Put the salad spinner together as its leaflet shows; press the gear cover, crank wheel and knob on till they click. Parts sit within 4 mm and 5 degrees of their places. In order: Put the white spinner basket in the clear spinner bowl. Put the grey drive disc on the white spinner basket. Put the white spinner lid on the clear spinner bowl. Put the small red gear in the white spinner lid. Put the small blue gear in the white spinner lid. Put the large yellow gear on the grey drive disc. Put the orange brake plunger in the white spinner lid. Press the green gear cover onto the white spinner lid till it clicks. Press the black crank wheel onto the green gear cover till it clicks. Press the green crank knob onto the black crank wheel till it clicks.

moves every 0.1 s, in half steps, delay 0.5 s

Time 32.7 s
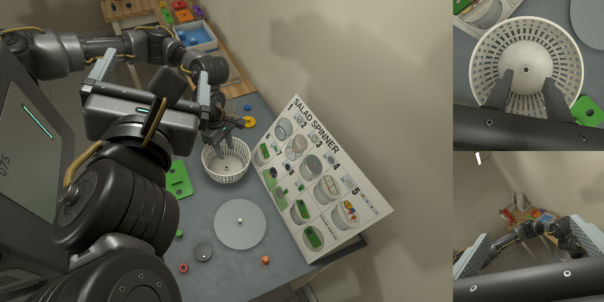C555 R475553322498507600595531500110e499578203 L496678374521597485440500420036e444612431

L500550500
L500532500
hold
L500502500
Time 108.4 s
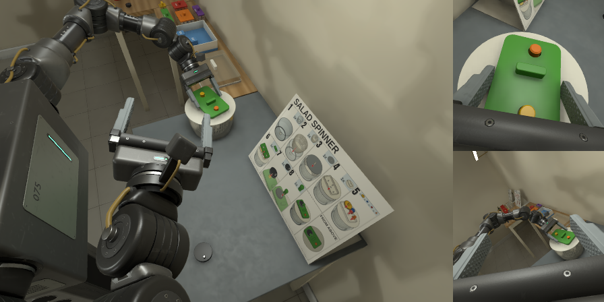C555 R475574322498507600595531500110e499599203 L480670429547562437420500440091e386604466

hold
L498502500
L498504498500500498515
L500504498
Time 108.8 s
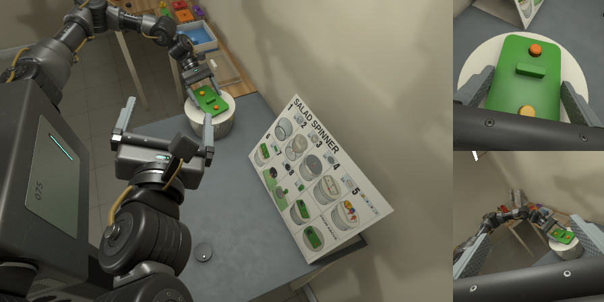C555 R475574323498507600595531500110e499599203 L480669429546563438420500440091e386603466

L500502500500500500500
hold
hold
hold
hold
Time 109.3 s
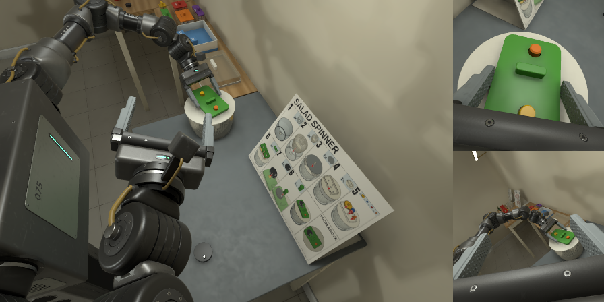C555 R475574323498507600595531500110e499599203 L480670429546563438420500440091e386603466

hold
L500470498
L498444490
L499442455500502500500
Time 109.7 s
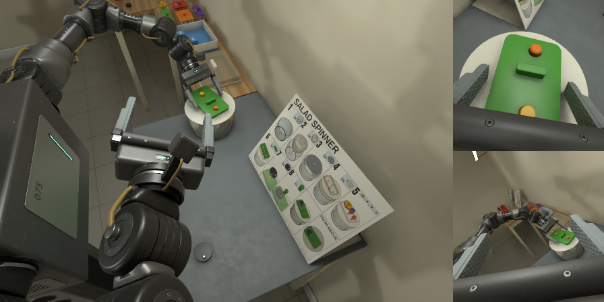C555 R475574323498507600595531500110e499599203 L480670429546563438420500440106e386603466

L498464417500504500478
L497490391500506500500e516492499
L498508386500508498500
L498520384498508498500
L496526387498506500500
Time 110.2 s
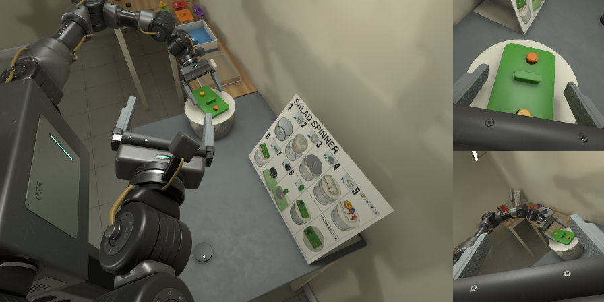C555 R475574323498507600595531500110e499599203 L480663428547563438420500440106e385602466

L496530385498506500500
L496530385500506500500
L496530387500506498500e572518484
L496532387498506498500
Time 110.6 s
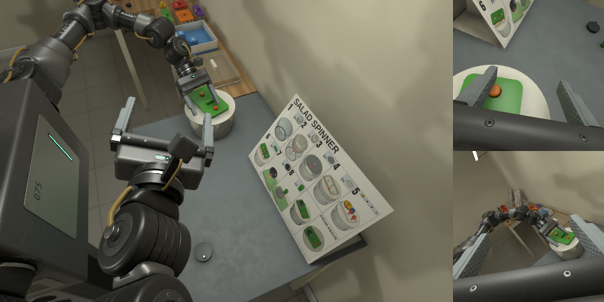C555 R475574323498507600595531500110e499598203 L479662407544563436417501444084e387600466

L497534389498506498500
L497534391498506500500
L497534389500506500500
L498534386500506498500e592536449
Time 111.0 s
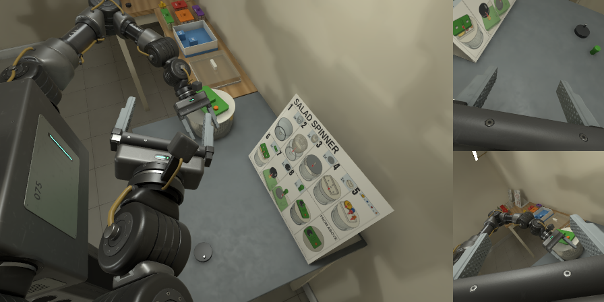C555 R475574323498507600595531500110e499599203 L479668384541563434415500447084e398604464

L499534388500506498500
L497536389500506500500
L495536389498506500500
L496534387498506498500
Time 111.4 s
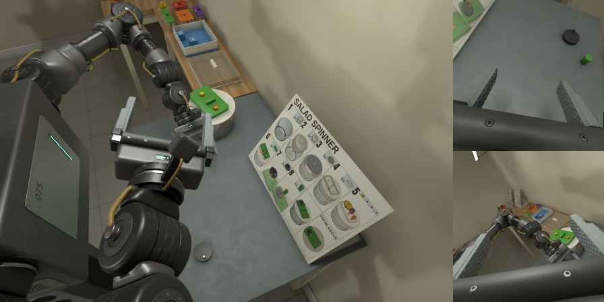C555 R475574323498507600595531500110e499599203 L478675362539562431413500451084e414610458

L497534389498506498500e573546416
L497534391500506500500e568544411
L497532393500506500500e560542411
L497530401500506500500
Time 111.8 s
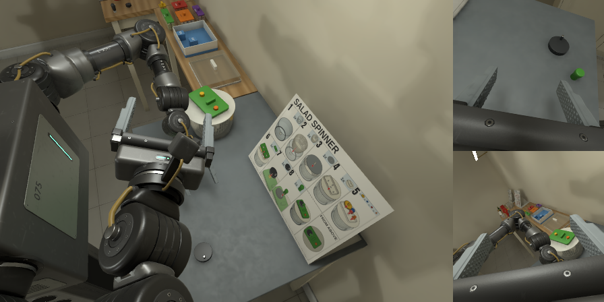C555 R475574323498507600595531500110e499598203 L477682339536562430411500455084e432618447

L498520427
L497512456500502498500
L499504482
L499502494
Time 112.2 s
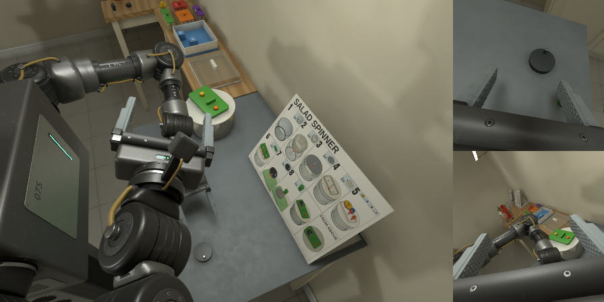C555 R475574323498507600595531500110e499599203 L477689317533561428409500459084e447628430

hold
hold
hold
L506508487500500502494
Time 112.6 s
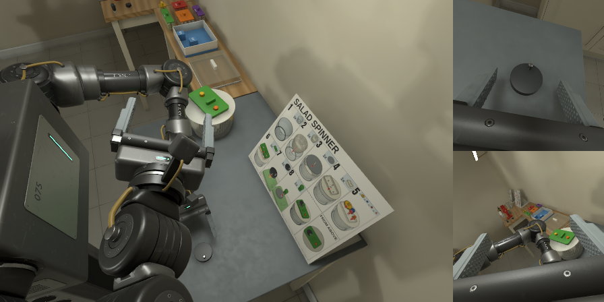C555 R475574322498507600595531500110e499599203 L476693303531560427408500461084e454634417

L511516473500500502490
L513526471
L510530480
L504532491
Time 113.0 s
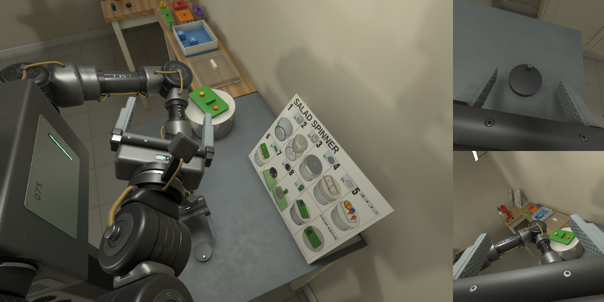C555 R475574323498507600595531500110e499599203 L476693303532560427408501461084e454635416

L500528500
L498518502
hold
hold
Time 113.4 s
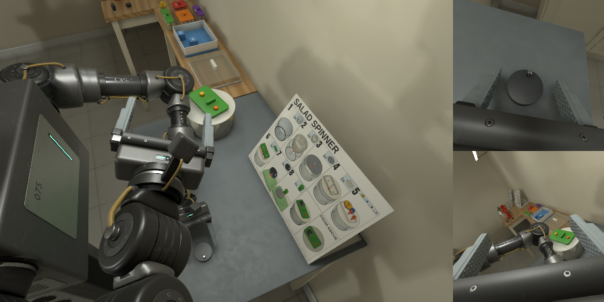C555 R475574323498507600595531500110e499599203 L478696298531561427408500461074e456637412

L498500498500500500460
L498500500500500500460
L498500500500500500460
hold
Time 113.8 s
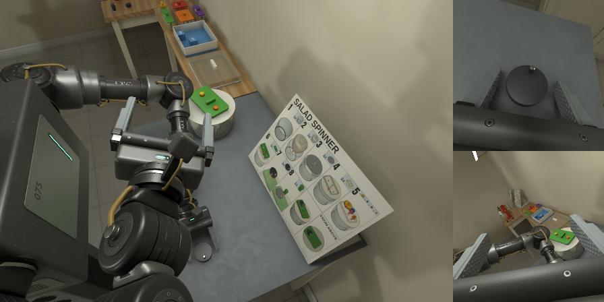C555 R475574323498507600595531500110e499599203 L479701298531561427408500461074e454641410

L500500500500500500460
L500500500500502500490
L500500500500500500490
L500500500500500500490
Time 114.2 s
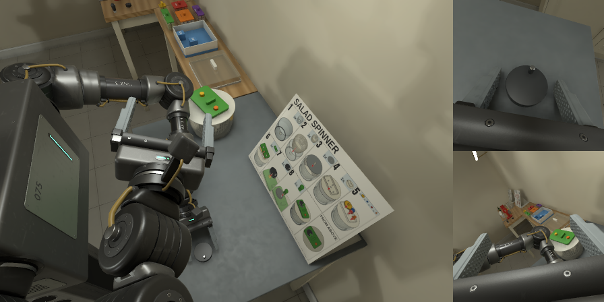C555 R475574323498507600595531500110e499599203 L479701298531561427408500461067e454641410

hold
hold
hold
hold
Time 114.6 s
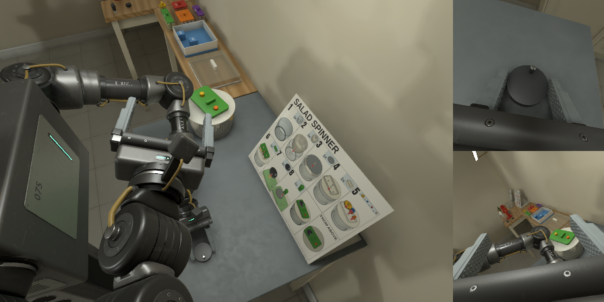C555 R475574323498507600595531500110e499599203 L479701298531561427408500461055e454641411

L500478522500496500500
L499456547500492500500
L499438578500488498500e481448571
L496438595500486500500e469442583
L496438605500484500500e457442592
L497442609498482500500e445444592
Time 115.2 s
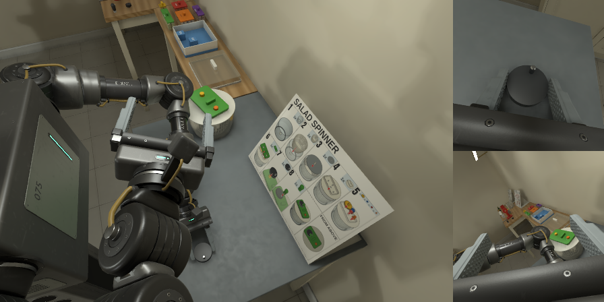C555 R475574323498507600595531500110e499599203 L478701298531561427408500461055e454641410

L497446611498482500500
L497448611500482500500
L497450611500484500500
L497452613500482500500
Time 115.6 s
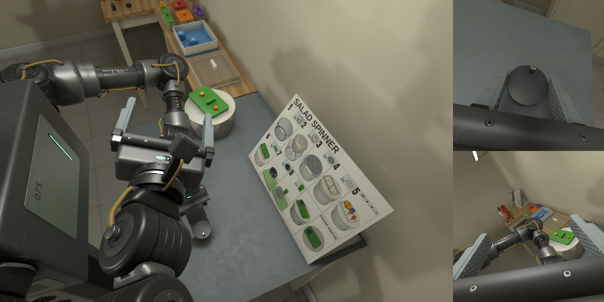C555 R475574323498507600595531500110e499599203 L478689314537561430412500453055e451633423

L498456615500482500500e404446574
L496458615500482500500
L497460619500482500500
L497462619500482500500
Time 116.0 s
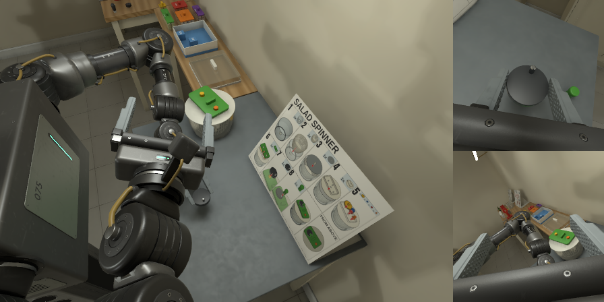C555 R475574323498507600595531500110e499599203 L477678336546560435418500442055e438622441

L497464619500480500500
L497468619500480502500
L497472621500480502500e394476523
L497476621502482500500e401480513
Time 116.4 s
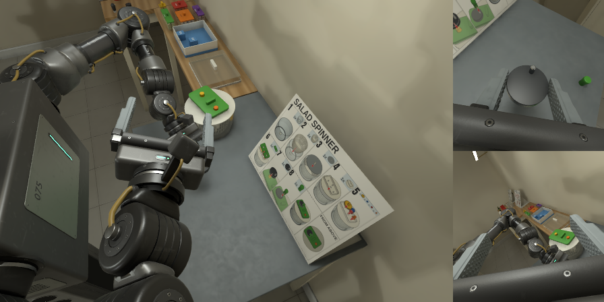C555 R475574323498507600595531500110e499599203 L477669359554560441426500433055e419611456

L495482623502482500500
L495486623500480500500
L496492625500480500500
L496498625500480500500
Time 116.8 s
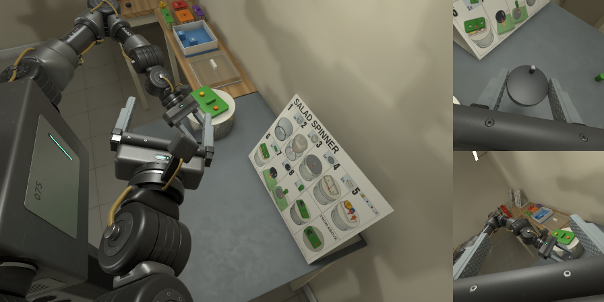C555 R475574323498507600595531500110e499599203 L476662383561560448436499423055e396606464

L495510621500480500500
L496518615500480500500
L496518586502486500500
L497514558502490500500
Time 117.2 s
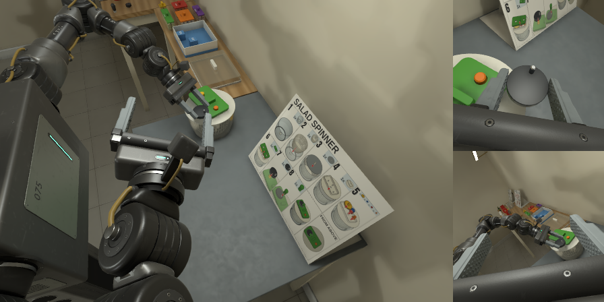C555 R475574323498507600595531500110e499599203 L475659408567560457446500416055e377603466

L499510529
L500506512
hold
hold
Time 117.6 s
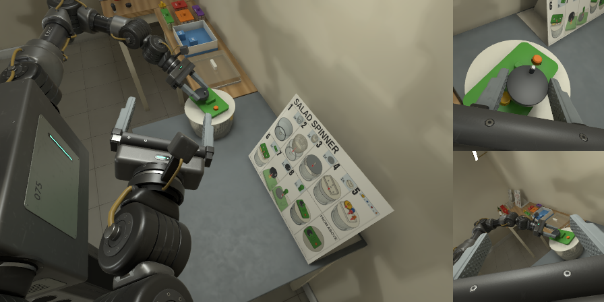C555 R475574323498507600595531500110e499599203 L475661432572560466458499409055e365604466

hold
L498506500
L498514498
L498520498
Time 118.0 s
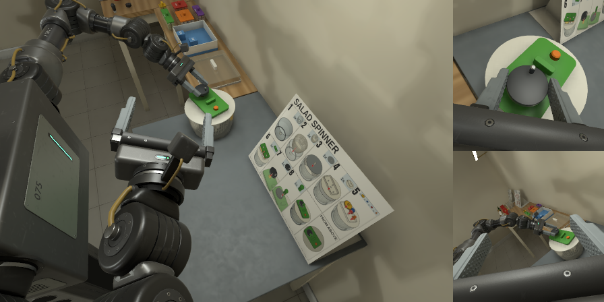C555 R475574323498507600595531500110e499599203 L474663437573560469460500408055e363605465

L500518500
L500512500
hold
hold
L502508500
